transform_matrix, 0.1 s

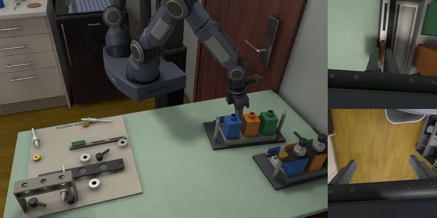R 250 -279 305, 0 0 -100, 0 100 0, 110. L -180 557 47, -20 7 -98, 32 95 1, 14. Base. Camera 510 1196 775, -37 -69 -62, -88 47 1
right matrix: -1.000 0.000 0.000 0.250 0.000 1.000 0.000 -0.279 0.000 0.000 -1.000 0.305; gripper: 0.110
left matrix: -0.925 0.325 -0.198 -0.180 0.316 0.946 0.075 0.557 0.212 0.007 -0.977 0.047; gripper: 0.014
base: 0.000 0.000 0.000

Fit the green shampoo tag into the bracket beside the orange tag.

right matrix: -1.000 0.000 0.000 0.250 0.000 1.000 0.001 -0.279 0.000 0.001 -1.000 0.305
left matrix: -0.922 0.325 -0.209 -0.158 0.315 0.946 0.080 0.551 0.224 0.008 -0.975 0.071
